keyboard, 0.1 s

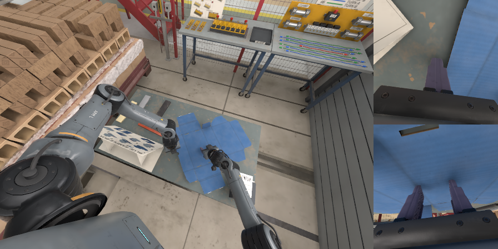R 130 873 283, -19 81 55, -94 0 -33, 50. L -92 871 268, -1 100 4, 94 0 34, 0. Base. Head 41 62. Camera 894, 0 88 47, 100 0 0

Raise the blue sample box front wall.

L> a2 f4 w12
